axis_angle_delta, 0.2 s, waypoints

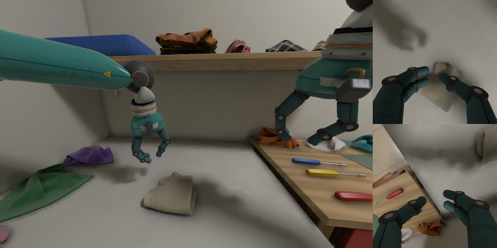R 460 -224 984, 27 -1 -96, 42 90 10, 31, tips 0 -24 145, 12 23 146, -12 23 146. L 544 127 874, 20 -1 -98, 47 -88 10, 17, tips 0 16 143, 12 -18 144, -12 -18 145. Base. Head 3 17. Camera 201 5 1085, 95 5 -30, 5 -100 0

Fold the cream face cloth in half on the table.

right position: 0.0 0.0 0.0; gripper: 3.0; thumb: 0.0 0.0 0.0; index: 0.0 0.0 0.0
left position: 0.7 -1.5 -1.2; rotation: 0.15 0.45 -0.88 5.7; gripper: 3.2; thumb: 0.0 0.9 0.3; index: 0.0 -0.5 0.2; middle: 0.0 -0.6 0.2
head: 0.1 0.1
